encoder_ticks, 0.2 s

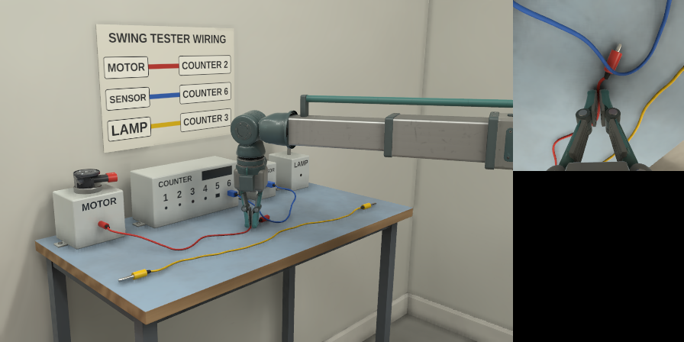R joints -22 89 165 189 -5 -88 79, 813 293 17, 5 -7 -100, -83 -55 0, 3. Torso joints 571. Base. Camera -83 1112 426, 71 -66 -23, -68 -73 0
1795,3058,165,189,1996,1049,2945,3,571,0,0,2048

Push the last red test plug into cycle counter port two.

1791,3059,171,195,1996,1048,2949,0,571,0,0,2048
